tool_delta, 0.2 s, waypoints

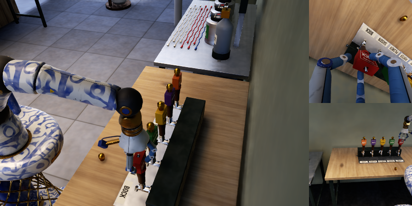R -82 670 489, 1 100 0, 27 0 96, 49, tips 0 -33 146, 29 16 146, -28 17 146. Base. Camera 941, -3 66 75, 100 4 0

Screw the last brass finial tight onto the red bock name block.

R504503476500500500502t500499500i501500500m499501500 B500500500
